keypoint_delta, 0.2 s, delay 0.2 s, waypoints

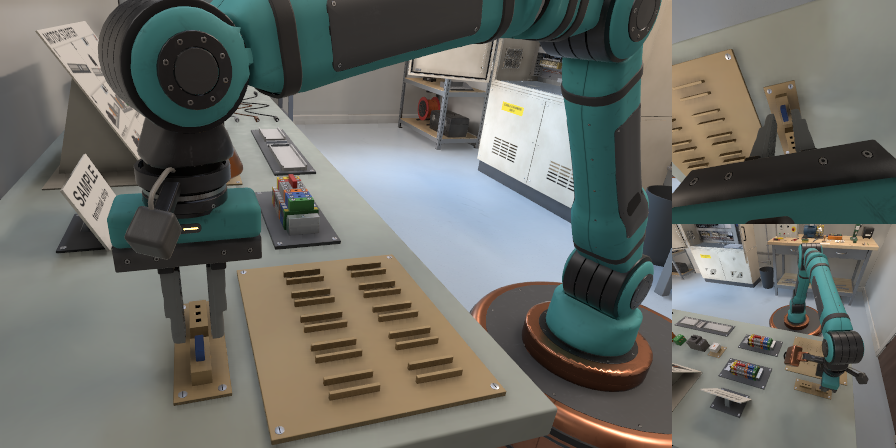R -110 262 339, 0 100 0, -96 0 -29, 22. Camera 312, 2 42 91, 100 -5 0

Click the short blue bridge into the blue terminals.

R500500502500501499500501499
